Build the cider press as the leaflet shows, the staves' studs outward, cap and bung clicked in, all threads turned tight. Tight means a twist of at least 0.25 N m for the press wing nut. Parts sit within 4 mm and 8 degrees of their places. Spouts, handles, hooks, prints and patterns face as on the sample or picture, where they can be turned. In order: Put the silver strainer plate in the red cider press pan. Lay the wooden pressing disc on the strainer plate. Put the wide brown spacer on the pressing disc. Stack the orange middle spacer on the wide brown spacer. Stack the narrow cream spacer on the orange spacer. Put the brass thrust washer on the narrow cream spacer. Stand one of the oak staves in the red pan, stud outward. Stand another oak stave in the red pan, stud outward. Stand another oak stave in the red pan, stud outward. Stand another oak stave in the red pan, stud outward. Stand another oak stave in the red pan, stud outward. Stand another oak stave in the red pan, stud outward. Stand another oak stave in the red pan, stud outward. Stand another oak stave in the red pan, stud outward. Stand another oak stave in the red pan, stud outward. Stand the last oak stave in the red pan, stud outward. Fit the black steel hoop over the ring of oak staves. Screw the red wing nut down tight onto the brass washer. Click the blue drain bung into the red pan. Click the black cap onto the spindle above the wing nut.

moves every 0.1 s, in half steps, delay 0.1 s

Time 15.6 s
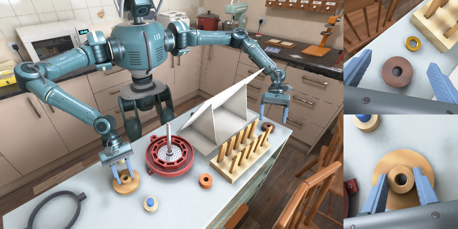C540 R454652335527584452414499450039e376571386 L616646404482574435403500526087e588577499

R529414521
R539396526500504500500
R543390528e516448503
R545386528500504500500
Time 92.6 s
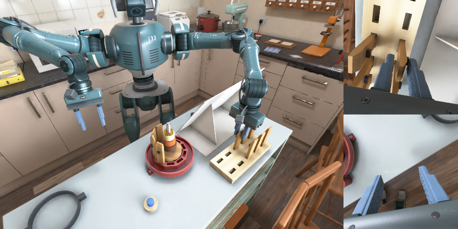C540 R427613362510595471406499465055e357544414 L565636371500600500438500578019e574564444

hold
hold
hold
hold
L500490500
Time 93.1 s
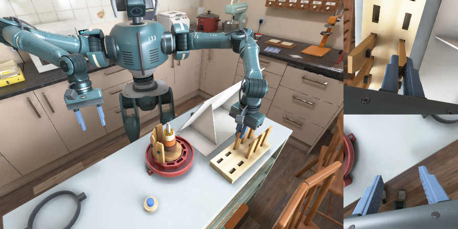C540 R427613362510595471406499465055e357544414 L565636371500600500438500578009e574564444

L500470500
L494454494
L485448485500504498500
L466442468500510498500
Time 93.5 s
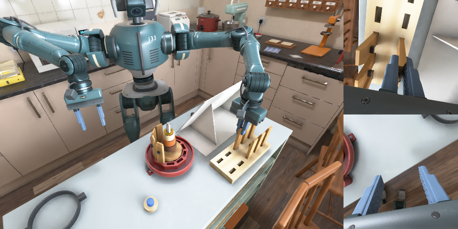C540 R427613362510595471406499465055e357544414 L564627369500600500439500579009e573561443

L445436447500514500500e448472451
L425432438500518500500
L411428439500522500500
L396436459500524500500
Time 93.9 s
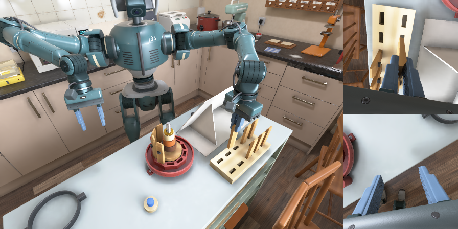C540 R427613362510595471406499465055e357544414 L549613357500600501450500586009e559556431

L383448486500524500500
L379464518500524500500
L382480546500524502500
L385494562500522502500e497470512
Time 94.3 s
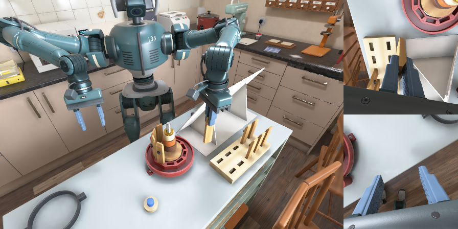C540 R427613362510595471406499465055e357544414 L523604360500600500466500594009e552550429

L386500570502520502500
L390514569502520500500
L399534565502522502500
L421554550502522502500
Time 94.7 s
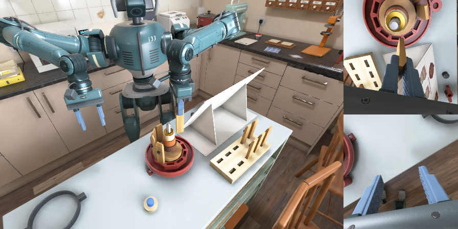C540 R427613362510595471406499465055e357544414 L499607374500600501482499598009e550546429

L454570530502518502500
L481570513500512500500
L496558504500506500500
L500536500e500510496
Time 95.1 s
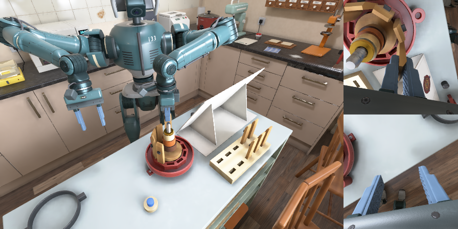C540 R427613362510595471406499465055e357544414 L493621378500600501491499600009e549552426

hold
hold
hold
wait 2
L500506500500502500500
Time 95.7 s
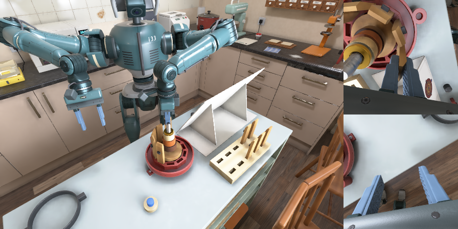C540 R427613362510595471406499465055e357544414 L493623378500600501492499600009e549552426

L500514502
L500520502
L500524500
L500526500
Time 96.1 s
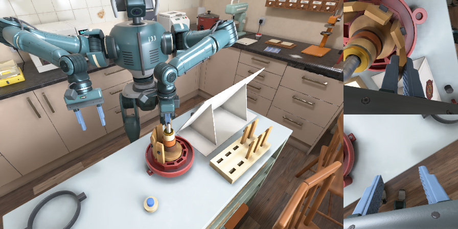C540 R427613362510595471406499465055e357544414 L493626379500600501492499600009e549553425

L500524500
L500514500
hold
hold
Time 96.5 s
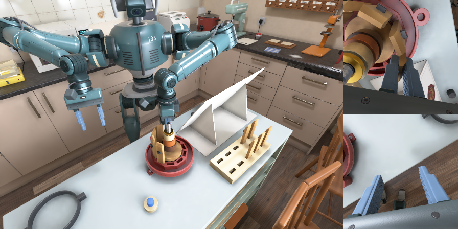C540 R427613362510595471406499465055e357544414 L493630379500600501492499600009e549555424

L500502500500500500512
hold
hold
hold
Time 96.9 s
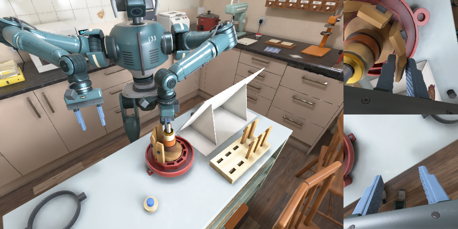C540 R427613362510595471406499465055e357544414 L493630379500600501492499600021e549555424

L500488500
L500470500
L500444500500498500513
L502422498500494500500
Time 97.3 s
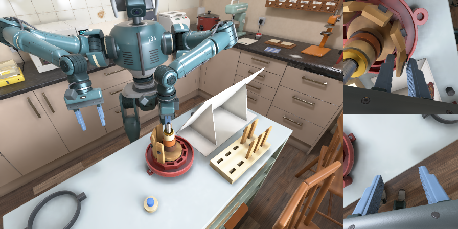C540 R427613362510595471406499465055e357544414 L493626379500600501492499600025e549554425

L515414485500490500500
L536420466500484500500e497466514
L559440443500480500500e496482506
L578464422500478500500
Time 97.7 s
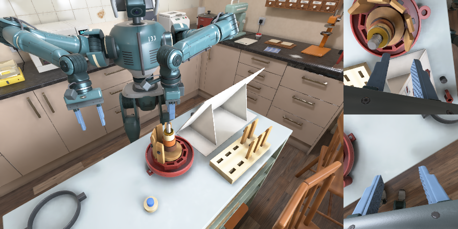C540 R427613362510595471406499465055e357544414 L501607371500600501481499598034e549546428

L590486412500478500500
L598498413500480498500
L606508425498480498500
L615518444498478498500
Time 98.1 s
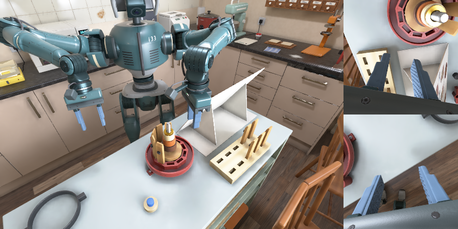C540 R427613362510595471406499465055e357544414 L521606354500600501466499594034e546552424

L624528466498478498500
L627538492498478500500
L626542512498478500500
L621544528500480498500
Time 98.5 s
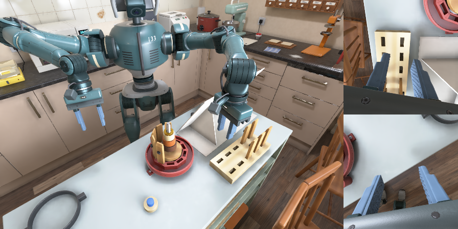C540 R427613362510595471406499465055e357544414 L548613351499600501450499587034e553559426

L612544534500482498500e554514535
L602542533500484500500
L585532526500486500500
L561522517500490498500
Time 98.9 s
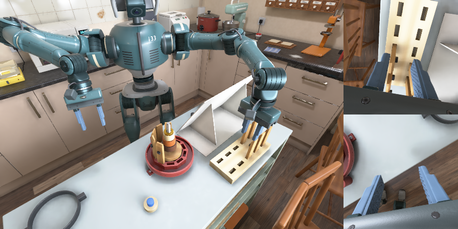C540 R427613362510595471406499465055e357544414 L571622358500600501440499580034e563562432

L534512510500494498500
hold
hold
L500500500
